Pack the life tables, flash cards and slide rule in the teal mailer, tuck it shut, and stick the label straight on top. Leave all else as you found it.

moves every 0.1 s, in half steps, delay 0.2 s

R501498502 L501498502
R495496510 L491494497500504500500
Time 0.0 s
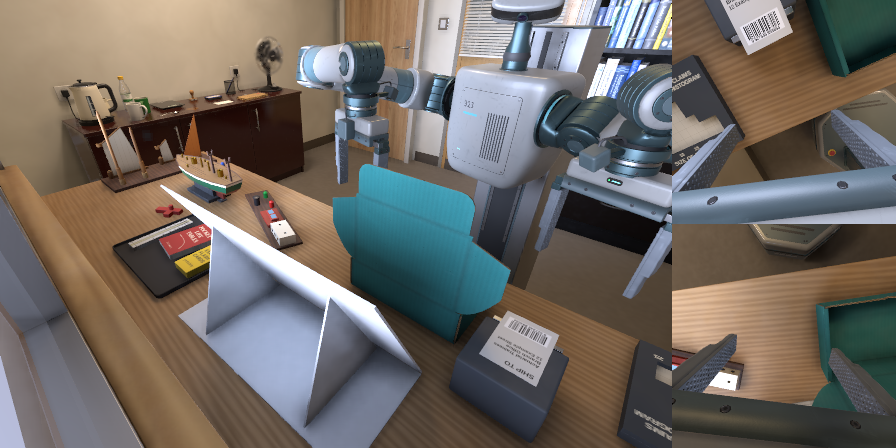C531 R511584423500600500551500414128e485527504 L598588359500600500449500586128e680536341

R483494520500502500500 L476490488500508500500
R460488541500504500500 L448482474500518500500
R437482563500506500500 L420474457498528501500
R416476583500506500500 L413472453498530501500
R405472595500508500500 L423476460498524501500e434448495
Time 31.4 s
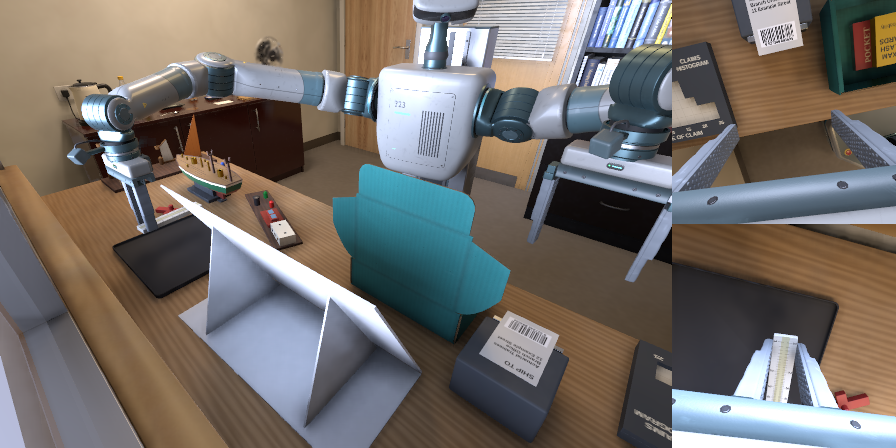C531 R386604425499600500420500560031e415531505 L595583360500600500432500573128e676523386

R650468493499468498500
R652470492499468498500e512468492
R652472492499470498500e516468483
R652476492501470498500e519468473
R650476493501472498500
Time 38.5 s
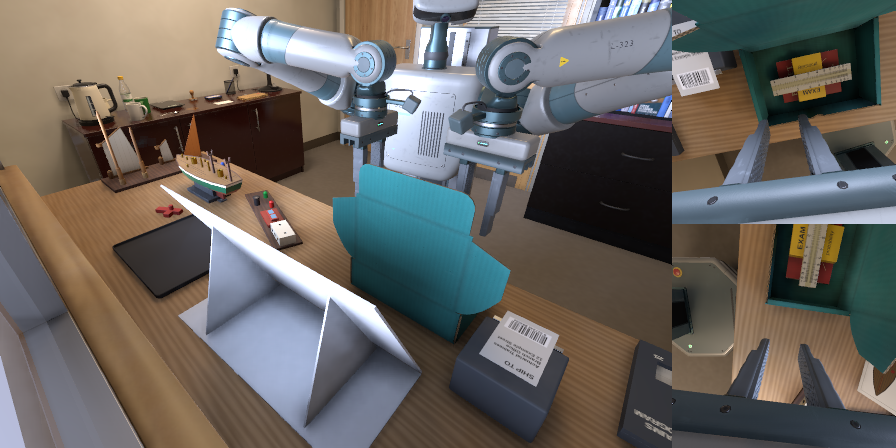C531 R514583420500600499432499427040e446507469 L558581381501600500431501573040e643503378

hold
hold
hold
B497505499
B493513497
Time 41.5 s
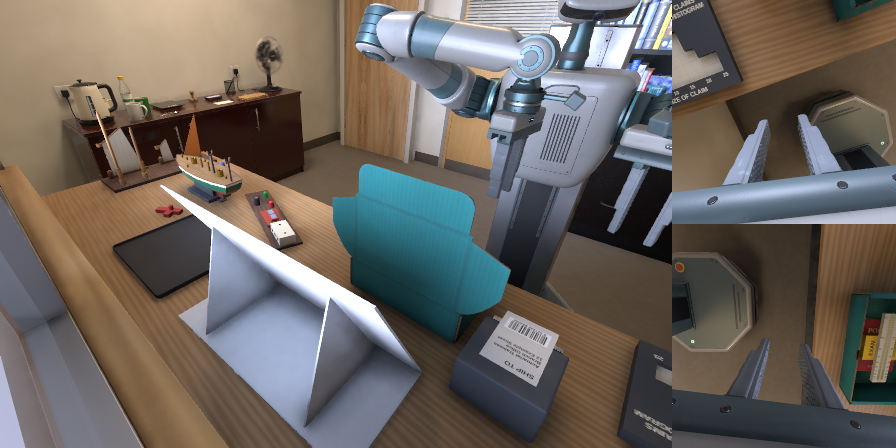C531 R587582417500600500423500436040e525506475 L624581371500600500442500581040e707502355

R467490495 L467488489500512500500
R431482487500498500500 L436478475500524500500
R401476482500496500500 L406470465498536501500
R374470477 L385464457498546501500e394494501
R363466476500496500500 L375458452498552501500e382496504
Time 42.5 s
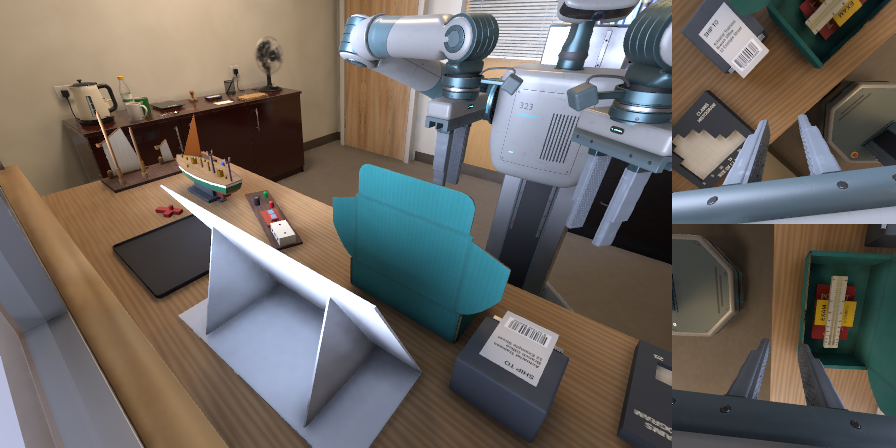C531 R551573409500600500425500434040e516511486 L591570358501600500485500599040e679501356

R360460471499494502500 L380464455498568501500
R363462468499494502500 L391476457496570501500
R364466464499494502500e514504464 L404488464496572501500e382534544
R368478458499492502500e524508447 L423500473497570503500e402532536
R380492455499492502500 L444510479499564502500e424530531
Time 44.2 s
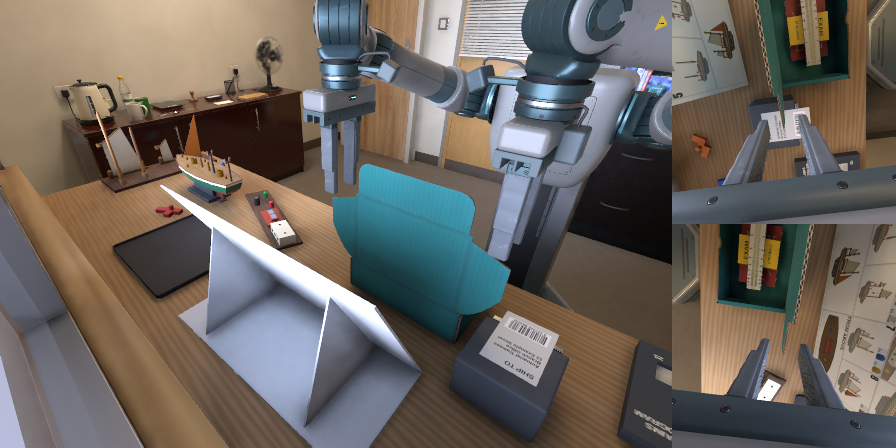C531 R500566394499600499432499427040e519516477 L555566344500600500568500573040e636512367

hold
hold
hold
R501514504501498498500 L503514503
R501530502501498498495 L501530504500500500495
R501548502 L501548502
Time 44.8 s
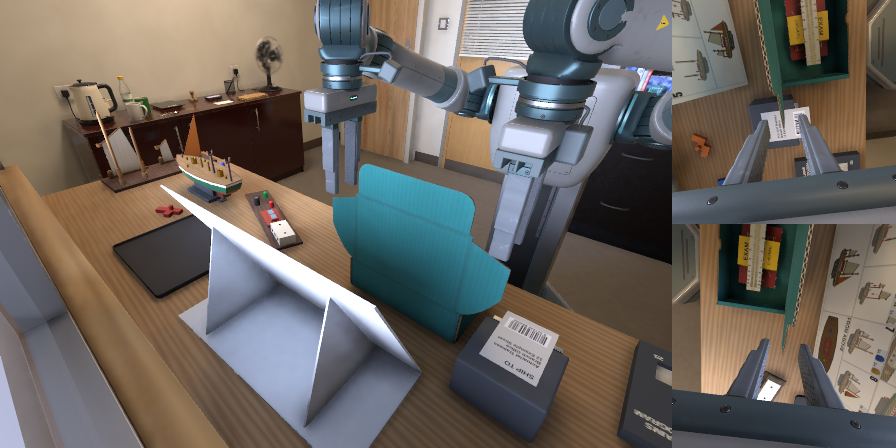C531 R500566394499600499432499427040e519516476 L555566344500600500568500573040e637512367

R501554502500500500494 L501556502500498500495
R501550502 L502550501
R503538503500500500493 L503538503500500500492
R502522501 L502522501
R502510501500500500478 L502510501500500500478
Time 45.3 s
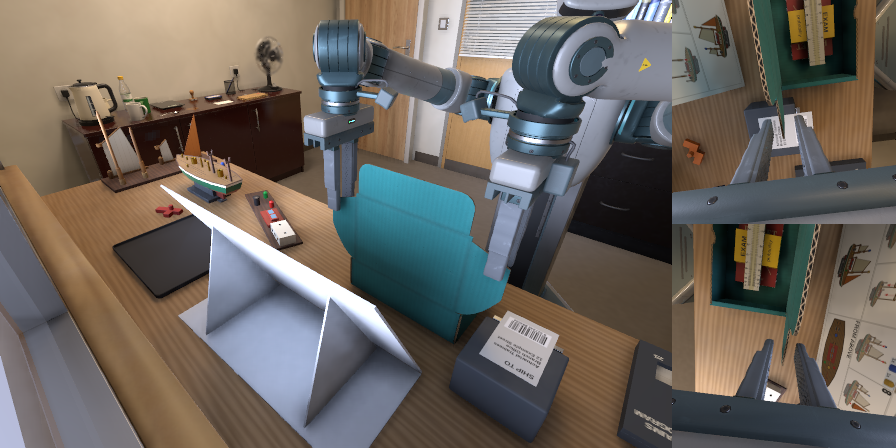C531 R500576394500600500432500426023e517521477 L555576344500600500567500574022e638516364

hold
R502500501
hold
R503500503500502500500
R506500505500508500500 L506502505500494500500
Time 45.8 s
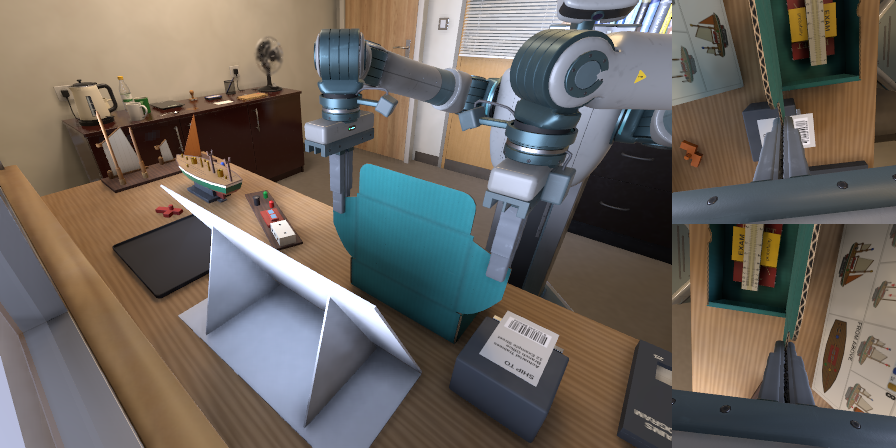C531 R500578394500600500432500426002e516522477 L555578344500600500567500574002e638518363

R506500507500518500500 L506502507500482500500e499498502
R512500511502536499500 L510502514502464499500e502494501
R519500513502556499500 L514502519502444499500e506490500
R525500515502574499500 L514502525502426499500e508490500
R532500516502586499500 L514502531502414499500e509486502
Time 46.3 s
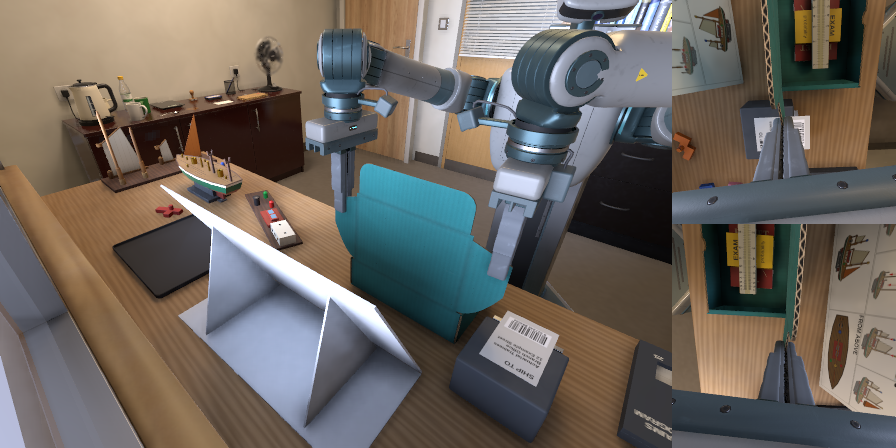C531 R501578395500600499423499436002e515522479 L556578345500600499557501582002e639516363

R535500512502592499500 L510502534502406499500e506484505
R538500507502596499500 L507502536502402499500
R539500503502596499500 L501500537502402499500
R539500497502596499500 L496500537502402499500
R538500493502596499500 L491500534502402499500e479484519
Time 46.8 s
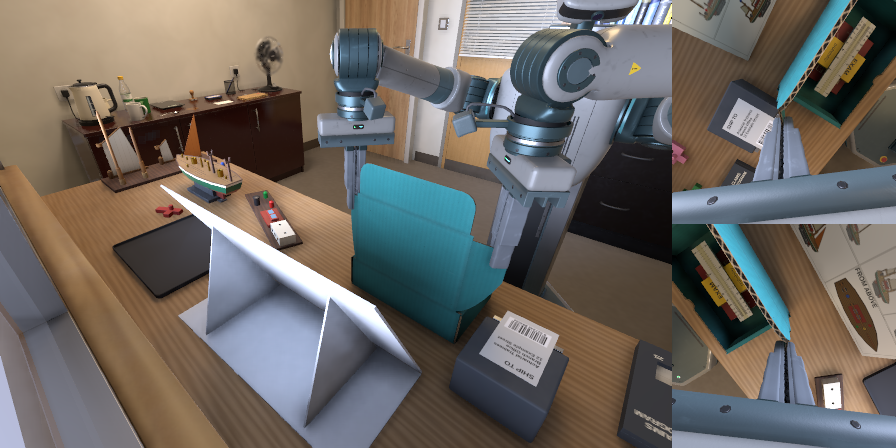C531 R507578397499600499400499494002e514519482 L558578351500600500498500600002e642512363

R536500489500596500500 L487500533500402500500e478482523
R533500486500590500500e518482482 L486502529500410500500e478482523
R531502486496578501500 L487502527497420503500
R530506495488560508500 L497506524491438511500
R531512505480540516500 L508512527483458520500
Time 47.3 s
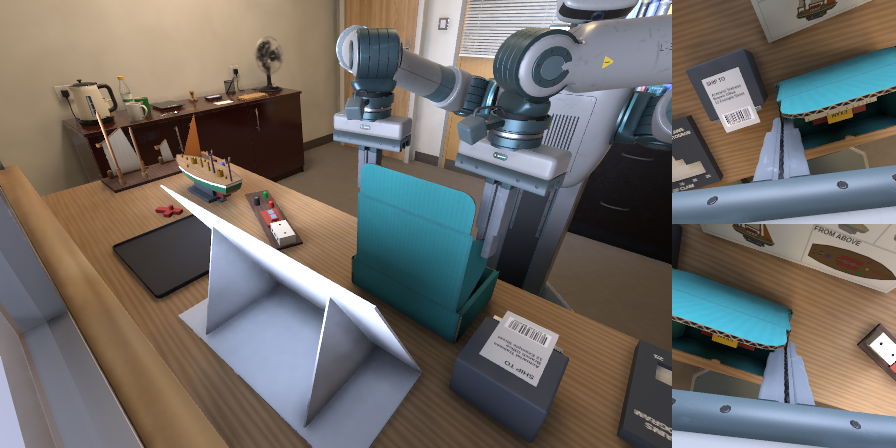C531 R514578396499600499419500559002e516516482 L555578358500600499436500576002e641508367

R532520517470522526500 L521520529471476529500
R533528528462510532500 L528528531465488536500e571442500
R534534531459504537500 L533534532460496539500
R533538534457500538500 L533538532457498538500
R531544533457500538500 L532540530457500538500
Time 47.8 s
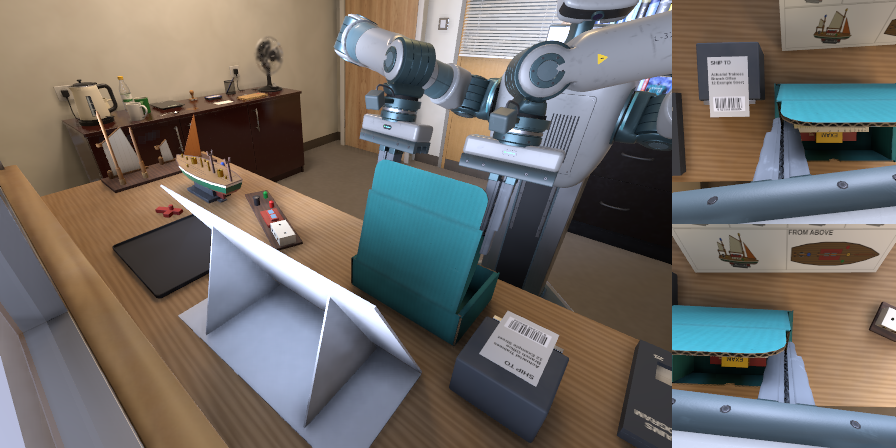C531 R519581398481596481435502576002e514510492 L557582363482596480419497558002e650498367

R528546531457500538500 L529544529457500538500
R525548526459500537500 L526546525458500535500e480518496
R521546521462500534500 L521544523462498534500e467564468
R515538514468500526500 L513536515471498528500e467580460
R511526509478500517500 L507524508479498521500e473570466
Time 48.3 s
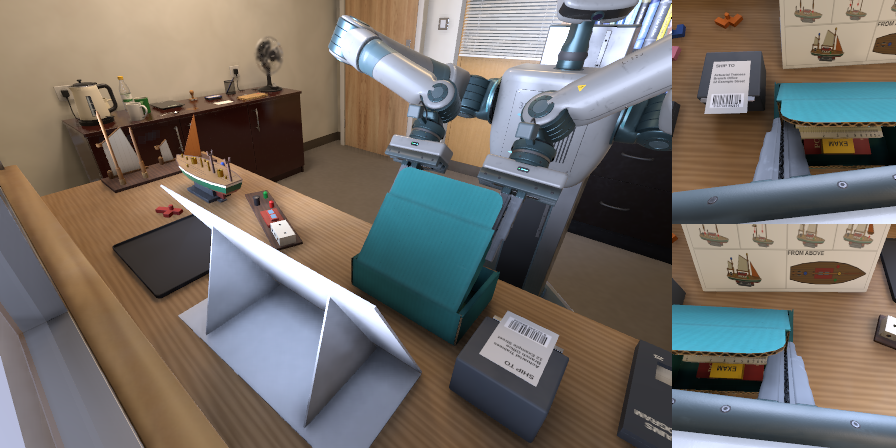C531 R525591404456576453433507574002e510511502 L563591369456576452421493561002e656490370

R508516506488500510500
L501502504
hold
hold
L501498502500500500500
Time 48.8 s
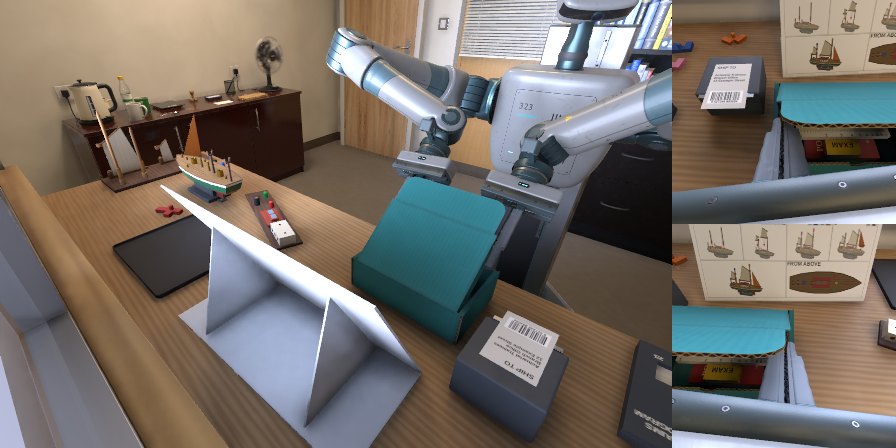C531 R526595405448564444433509573002e508518499 L564595371448564444422491562002e651502364

hold
hold
hold
L501498502499500498522
hold
hold
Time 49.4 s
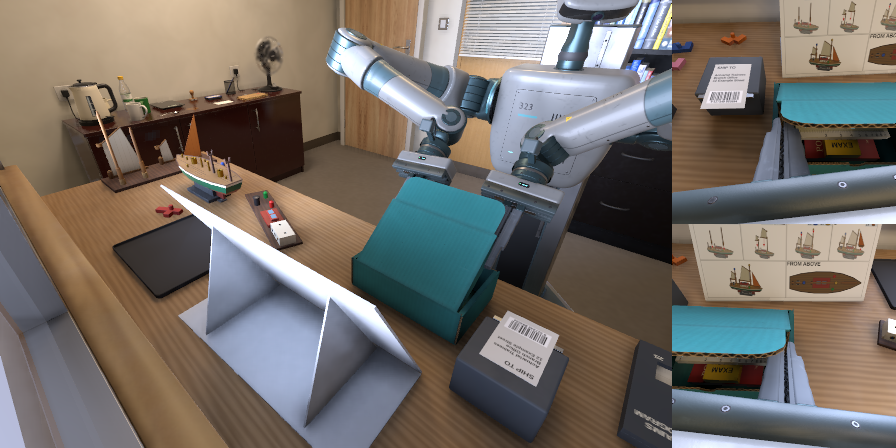C531 R526595405447564444433509573002e508518499 L564595371448564444422490562002e651502364

L502498499500498500500
L505494503
L511488509
L521476521
L533460534
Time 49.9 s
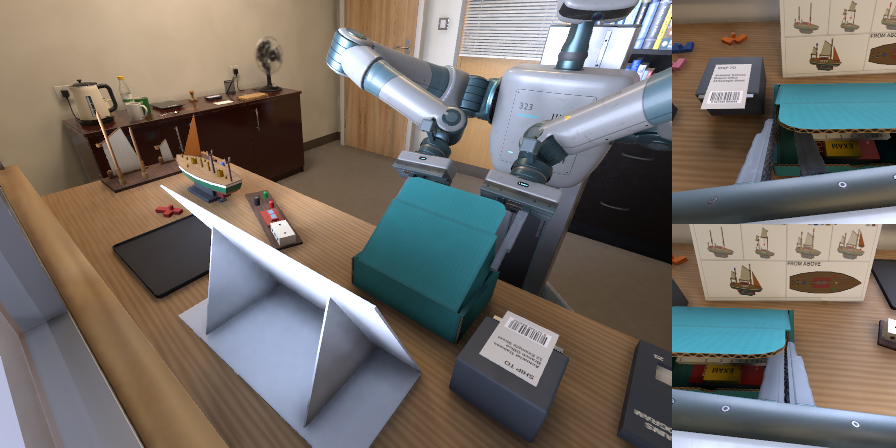C531 R527595405447564444433509573002e508518499 L564595371448564443421491561024e651502364

L540448544508502491503
L543436552520504477500e556426525
L536430558533508463506e564434518
L521424569543510456500e549458510
L505426572550512450506e522484504
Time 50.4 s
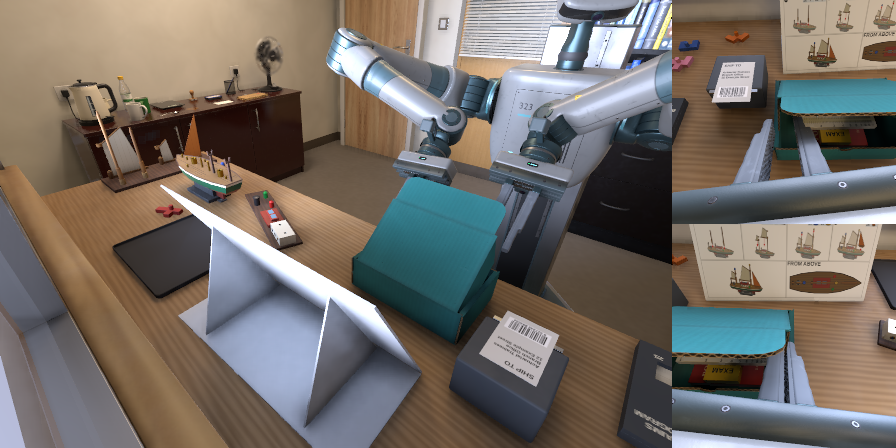C531 R527595405447564444433509573002e508518499 L570587378451569446421492561027e656494367

R500500500 L489426562553512447500e490504503
L473430543553512448500
L456442521550512452500
L449458505546510457500
L458484498534508467500
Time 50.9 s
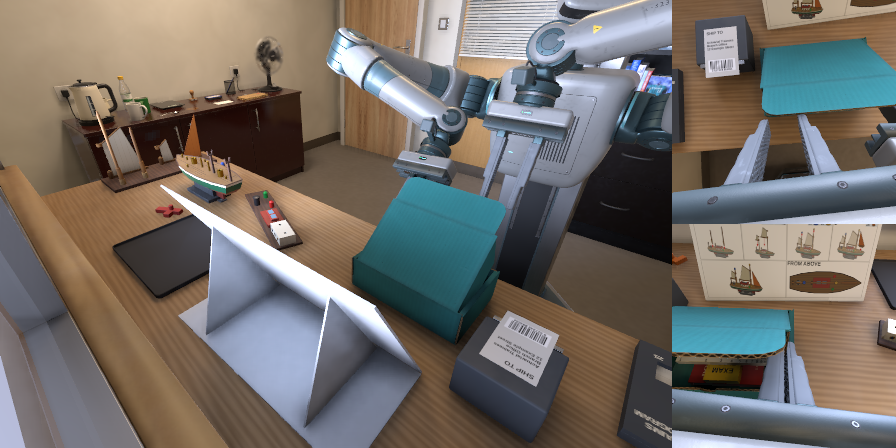C531 R527595405447564444433509573002e508518499 L571572389478595476424499565039e660489369

L472502498521506479500
L487508498509504489500
hold
hold
hold
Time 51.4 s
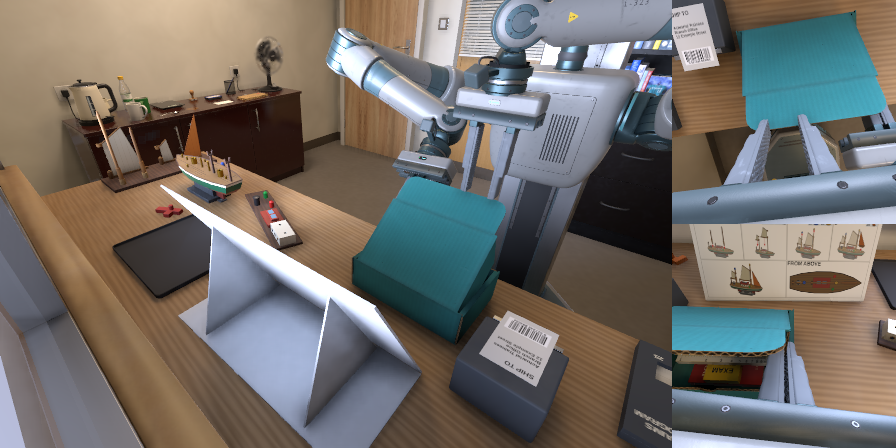C531 R527595405447564444432509573002e508518499 L563568390500600500428500569039e646497370

hold
hold
hold
L499500498
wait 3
R500500500499500498522
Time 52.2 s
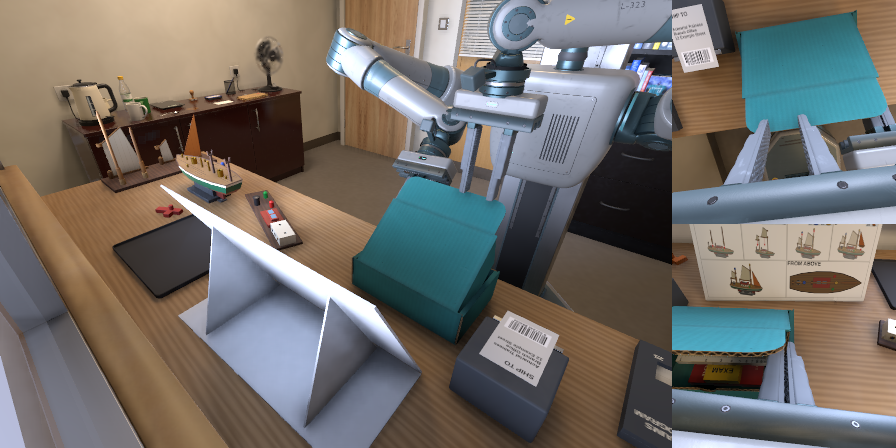C531 R527595405447564444432509573002e508518499 L562568389500600500428500569039e645498370

L502498501
hold
hold
hold
R506494505
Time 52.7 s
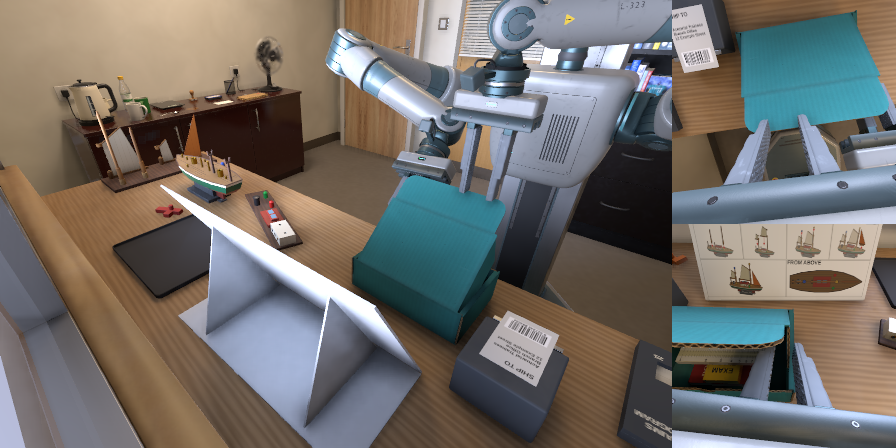C531 R526595405448564444433510573024e508518499 L562568389500600500428501569039e645498370

R511488509
R521474521e507478504
R531462533
R514454548
R484456563500498500517e491478580
R446454564501490496500
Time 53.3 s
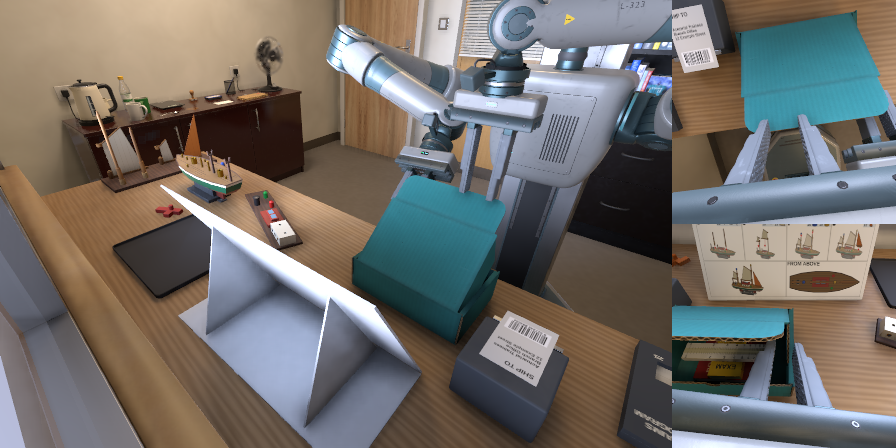C531 R529592408448564443433510573024e508515501 L562568389500600500428500569039e645498370

R424452552503476489522
R423454523503460482500 L503502503500498500500
R434454490502446479515e492520655 L506506507
R455458455499442477500e499512588 L509512508
R476464426498444478500e500504521 L511514509500498500500
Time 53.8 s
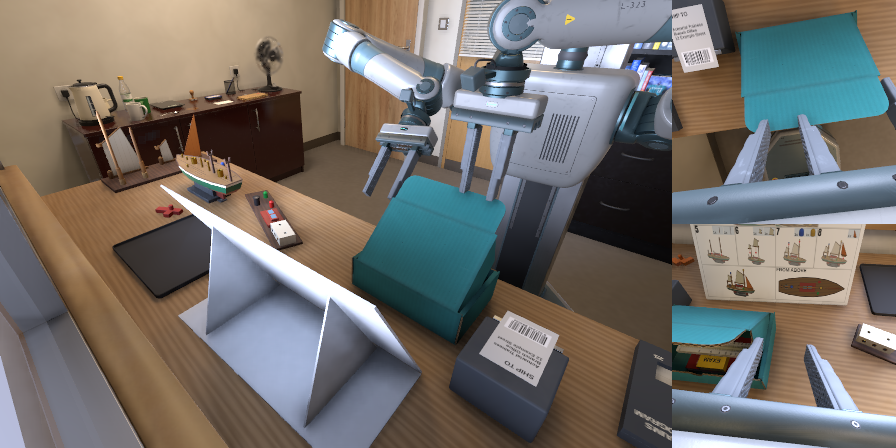C531 R519583419458568439425512565057e505514529 L562568389500600500428500569039e645498370

R493476406498446478514e495506468 L511516509
R509490384498446478500 L514522512
R524504370498446478512 L517530516
R538520363498446478500 L520538519
R551532364498448478500 L520544519e504510493
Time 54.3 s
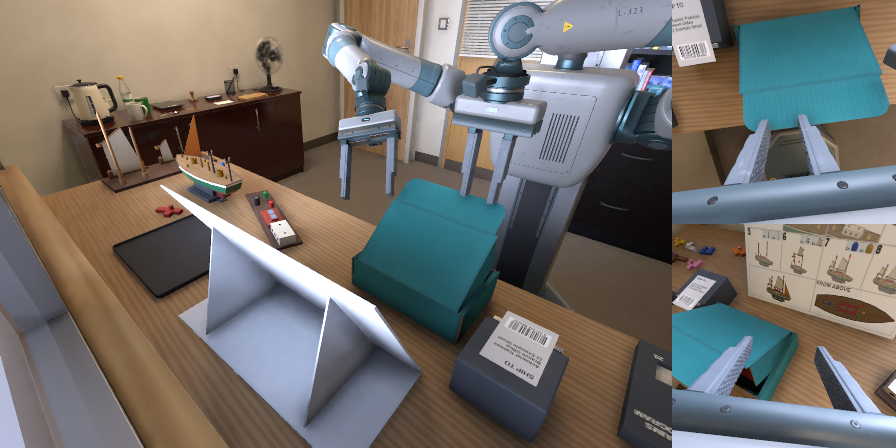C531 R514577404497572431409526532086e504516534 L564571391500600500427500568039e646498369

R562544371498448478500 L520548519
R568552379498448478500 L520550519
R576562390498448478500 L520552517
R579568401499452477500 L517554516
R576566425502468479500 L517556514
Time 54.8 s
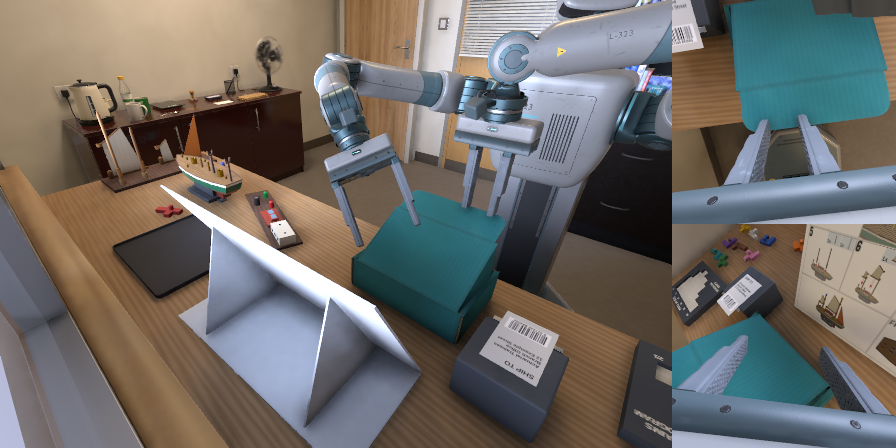C531 R523585376534570437409542496098e502534504 L568581395500600499427501568039e647500368

R565554451505490482500 L514556512
R549532481512508484500 L512556511e489524491
R534512500516518483500 L509554510e488524493
R524502510516518485500 L509554508e488526493
R516498510511516488500 L506554507e487528491
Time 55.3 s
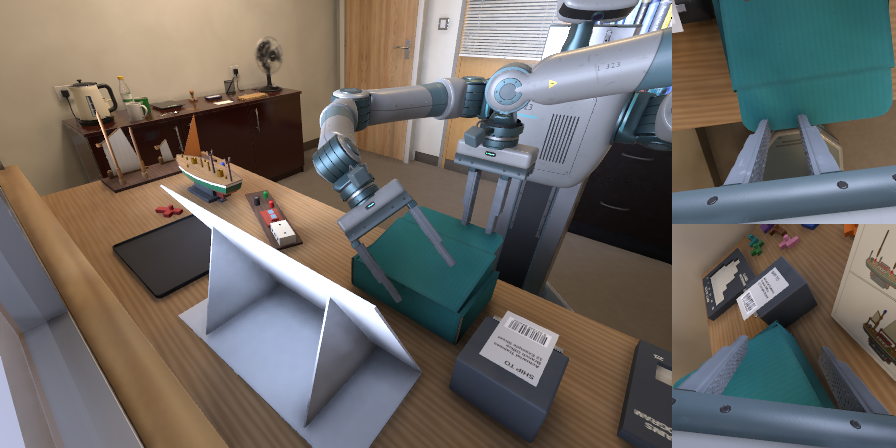C531 R537597362556564448419555481098e509550482 L570593398500600500427500568039e646504365

L505550503e487528491
L502544501e486528494
R503498503502500499500 L499538496e488528493
L496532493e488526495
L493528490e488524495
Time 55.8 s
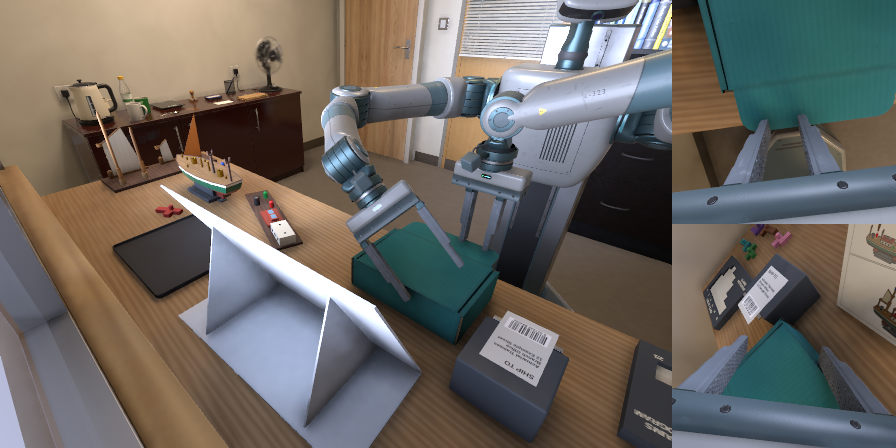C531 R540598363556564447422562493098e508549484 L571604399500600500427500568039e644509364

L490526488e488524495
L490522486e489520497
L490518488
L493512490
L493506492
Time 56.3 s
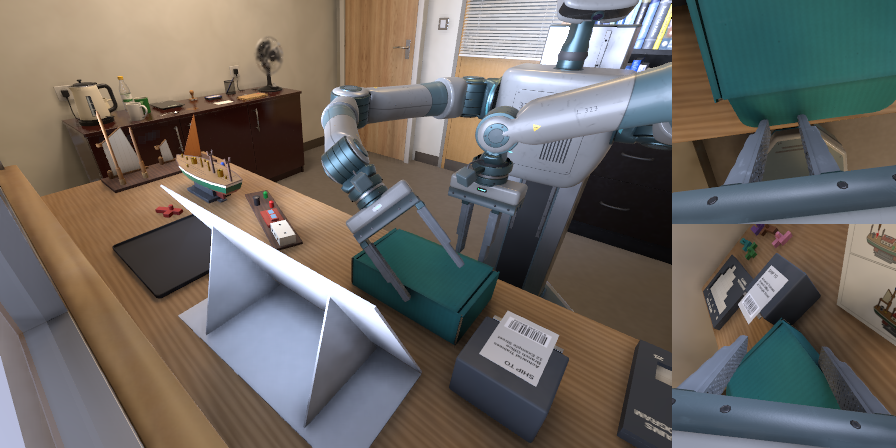C531 R540598363556564447422562493099e508549483 L570609397500600500427500568039e642513363

L499498496
R502498501 L502486501
L509466510
L513444515499500502510
L511426522
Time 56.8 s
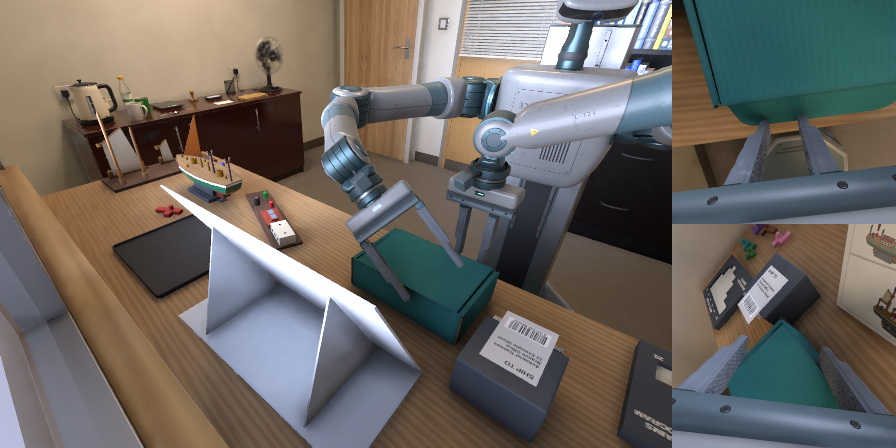C531 R540598363556564447422562493099e508549483 L569610397501600500427500568039e642513363

L505420530500500500513e506456519
L498434542
L491450553500500500511
L489468562
L489480562
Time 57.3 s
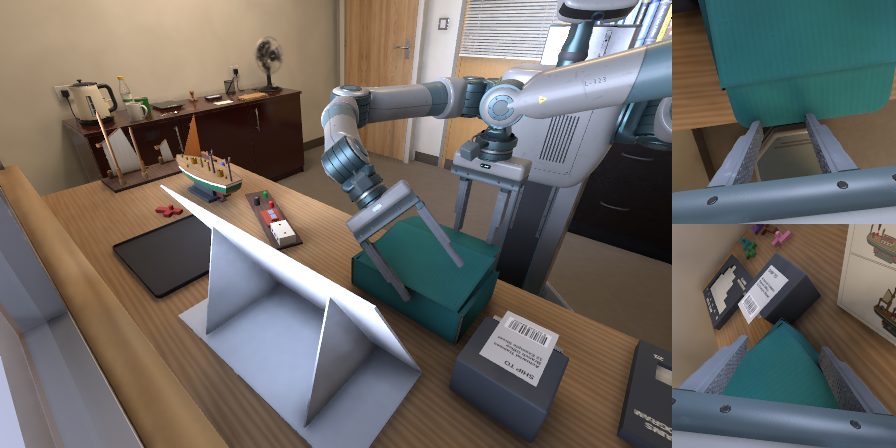C531 R540597363556564448422562493098e508549483 L570597401500600500427500568059e644505366

L493488546
hold
hold
hold
hold
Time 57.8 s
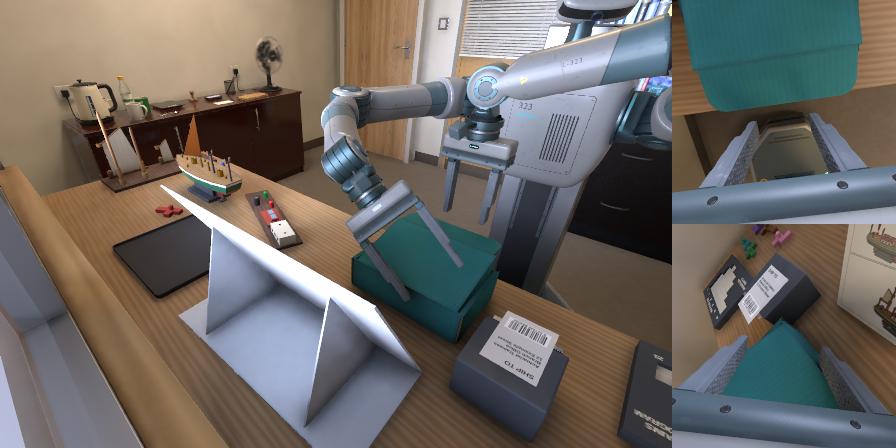C531 R540598363556564448422563493098e508549483 L568593412500600500427500568070e639502371

hold
L499516498
L496530495
L493538490
L490534486500498500500
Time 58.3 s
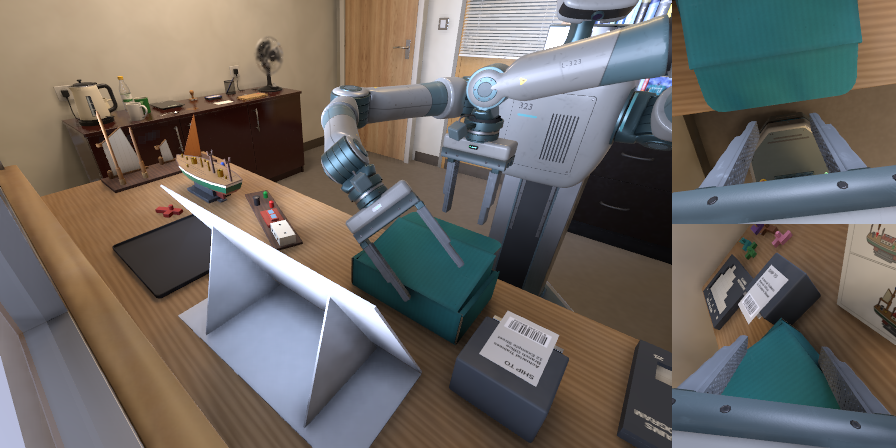C531 R540598363556564448422563493098e508549483 L568594412500600500427500568070e639502371

L487522483
L484510480e489514499
L481504479
L478502475
L474502470
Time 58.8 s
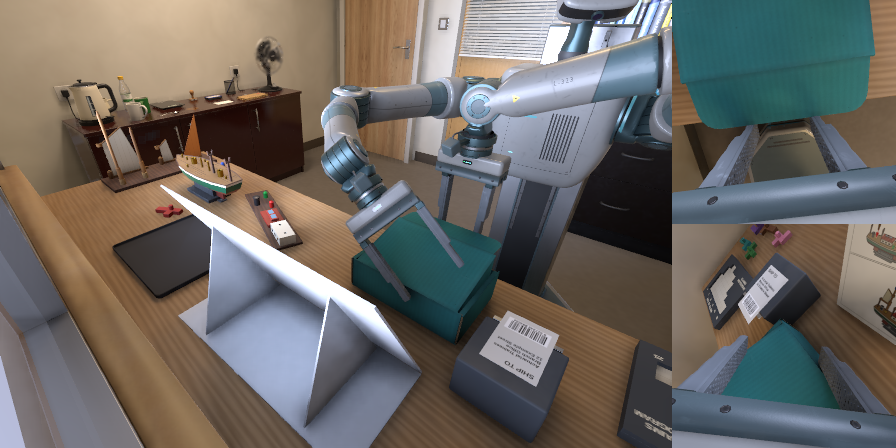C531 R540598363556564448422563493099e508549483 L565599409500600500427500568070e637506370

L473504466
L473504466
R506498505 L473506466
L474506468
L474506468
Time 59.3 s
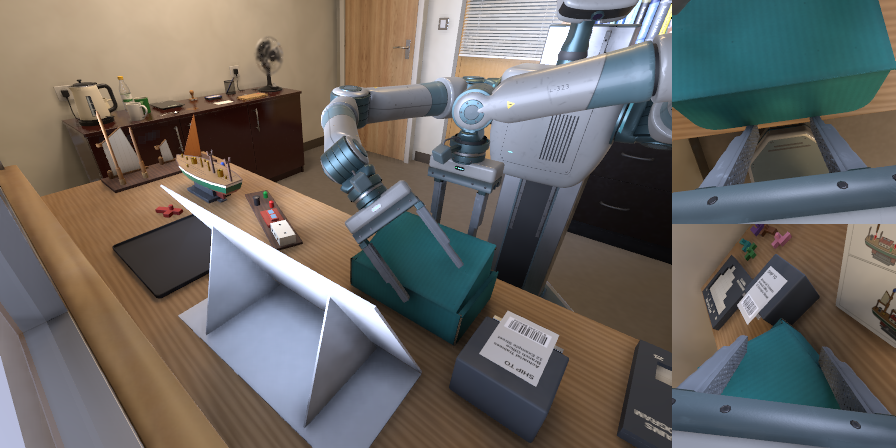C531 R539598362556564447422562493099e508549483 L560600403501600500427500568070e635509370

L476504470
L479502473e487514504
L485500479e489508505
hold
hold
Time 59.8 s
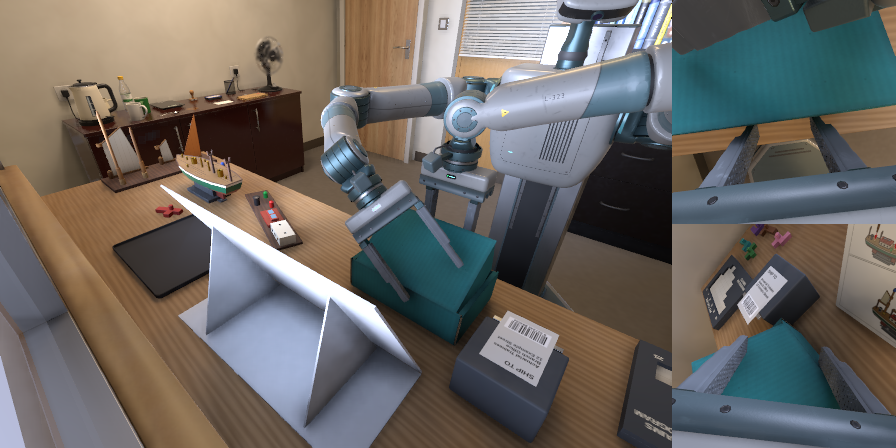C531 R540598363556564447422562493099e508549483 L554602397501600500427500568070e632513370

hold
hold
R504500505495494506500 L499498498
R505502509489486512500 L495498497
R505504511486482515500
